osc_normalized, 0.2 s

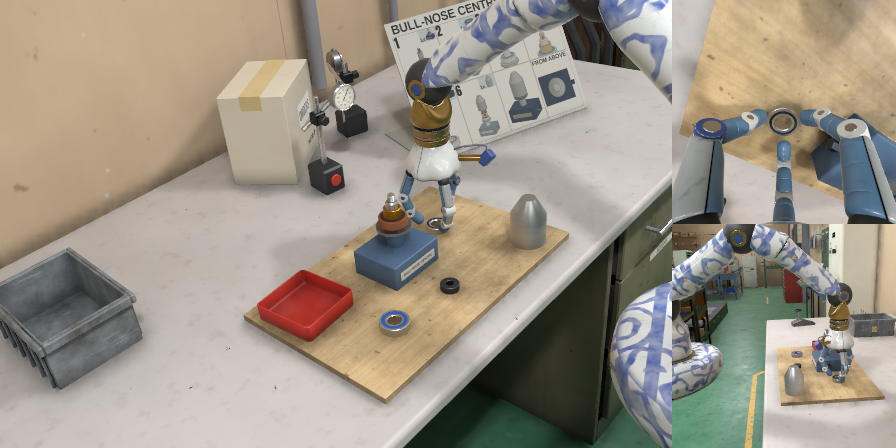R 554 -241 39, 1 0 -100, 29 96 0, 43, tips 0 -31 147, 25 14 146, -25 14 147. Base. Camera 190 803 736, 40 -75 -53, -91 -40 -12

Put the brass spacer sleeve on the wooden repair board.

[0.007, 0.030, 0.214, 0.000, 0.000, 0.000, 0.25, 0.000, -0.016, 0.000, 0.024, 0.016, 0.000, -0.030, 0.022, 0.000, 0.000, 0.000, 0.000]
